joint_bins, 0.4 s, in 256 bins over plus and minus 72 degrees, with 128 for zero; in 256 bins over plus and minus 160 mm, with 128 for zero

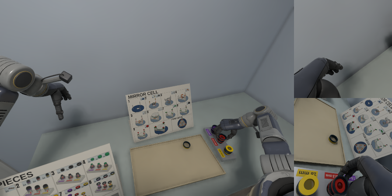R joints 66 62 -47 27 77 -91 -106, 441 -554 71, 0 0 -100, 54 84 0, 34, tips 16 21 124, 25 71 126, 6 70 125, -10 43 56, -22 41 51. L joints 39 77 -52 92 51 -98 34, 568 209 365, 0 0 -100, -100 0 0, 96, tips 15 12 123, 21 -106 124, 4 -106 125, -13 -107 122, -28 -104 102. Torso joints 684. Base. Camera 118 -22 717, 75 -19 -63, -24 -97 0

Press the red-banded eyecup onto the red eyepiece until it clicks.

128 128 128 127 128 128 127 50 128 127 128 128 128 128 128 129 128 128 128 128 128 128 128 128 128 128 128 128 128 128 255 128 128 128 128 128 128 128 128 128 128 128 128 128 128 128 128 128 128 128
